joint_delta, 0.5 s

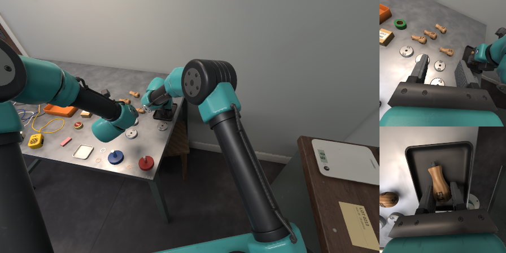R joints -20 64 82 -47 38 -109, 764 -3 23, 25 -7 -97, -26 -97 0, 34. L joints -11 38 119 20 -43 151, 675 174 144, 90 -8 -42, -8 -100 3, 59. Camera 47 -13 699, 65 -11 -75, -17 -99 0

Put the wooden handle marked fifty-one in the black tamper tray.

R497492501509506493511
